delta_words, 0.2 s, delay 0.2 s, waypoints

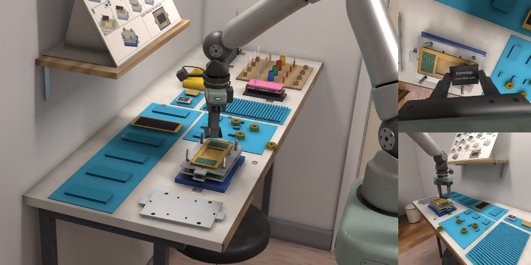R 74 736 1571, 0 100 1, -6 -1 100, 58. Camera 839, 2 43 90, 100 -5 0

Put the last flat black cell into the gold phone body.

R down 15 near 40 cw 16 close 6
